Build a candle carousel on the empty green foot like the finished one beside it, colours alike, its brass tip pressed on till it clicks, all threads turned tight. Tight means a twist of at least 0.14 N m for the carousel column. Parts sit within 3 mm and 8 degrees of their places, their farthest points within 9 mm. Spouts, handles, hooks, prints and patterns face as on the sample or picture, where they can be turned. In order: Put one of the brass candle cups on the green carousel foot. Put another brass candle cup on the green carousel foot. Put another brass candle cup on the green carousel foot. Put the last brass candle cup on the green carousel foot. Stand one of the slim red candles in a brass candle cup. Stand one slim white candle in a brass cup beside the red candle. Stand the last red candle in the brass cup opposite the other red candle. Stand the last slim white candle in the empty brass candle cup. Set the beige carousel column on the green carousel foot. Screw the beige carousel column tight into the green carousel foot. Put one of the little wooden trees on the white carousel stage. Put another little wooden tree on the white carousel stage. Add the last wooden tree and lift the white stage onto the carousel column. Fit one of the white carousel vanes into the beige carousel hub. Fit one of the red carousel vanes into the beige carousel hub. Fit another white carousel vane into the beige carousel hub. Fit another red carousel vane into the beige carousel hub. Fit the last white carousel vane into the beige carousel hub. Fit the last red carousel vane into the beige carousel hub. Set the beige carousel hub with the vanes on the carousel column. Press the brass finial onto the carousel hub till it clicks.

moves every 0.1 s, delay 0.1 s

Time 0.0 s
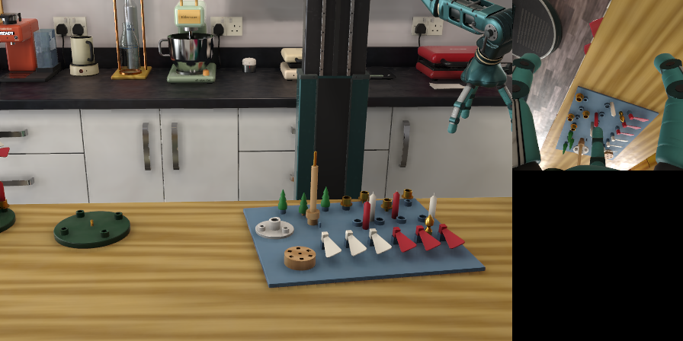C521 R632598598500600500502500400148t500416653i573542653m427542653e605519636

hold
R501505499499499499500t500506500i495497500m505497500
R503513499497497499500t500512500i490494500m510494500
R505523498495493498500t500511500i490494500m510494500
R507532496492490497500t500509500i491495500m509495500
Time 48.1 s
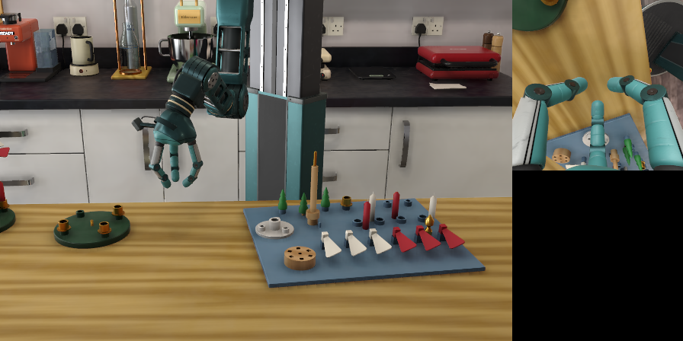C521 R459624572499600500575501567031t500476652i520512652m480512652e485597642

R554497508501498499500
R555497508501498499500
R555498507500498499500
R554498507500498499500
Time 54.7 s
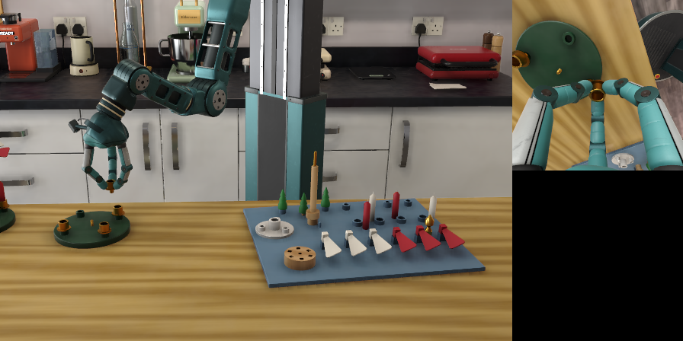C521 R416626571501600500584499555016t500483652i514508652m486508652e468591630

R469508493
R480508495500502501500
R489507497
R495505499
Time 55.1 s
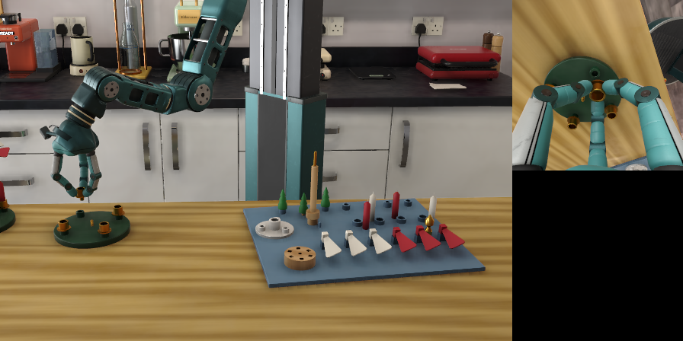C521 R402630568500600500586500552016t500483652i514508652m486508652e460587625

R499501499
hold
hold
hold
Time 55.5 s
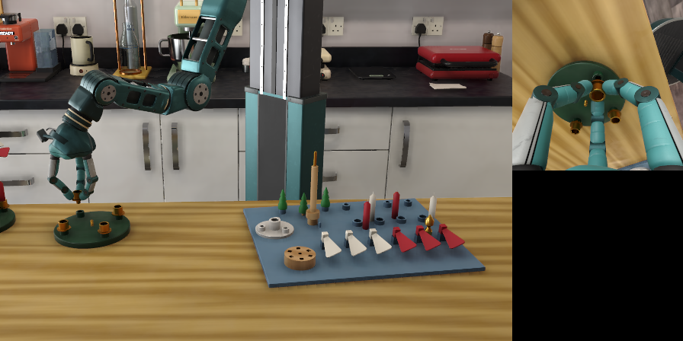C521 R401631567500600500586500551016t500483652i514508652m486508652e459586625

hold
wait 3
R501506500
R501512500501500501500
R501512500
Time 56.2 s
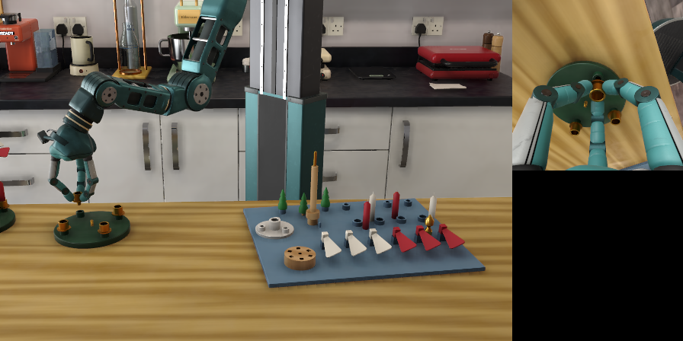C521 R401633567500600500586500551016t500483652i514508652m486508652e459586625

R500509500
R500508500
R500507500
R500507500
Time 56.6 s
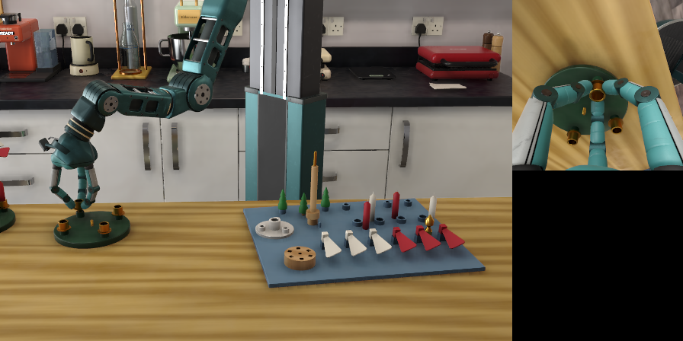C521 R401637567499600501586500551016t500483652i514508652m486508652e460587625

R501507500
hold
R500501500
hold
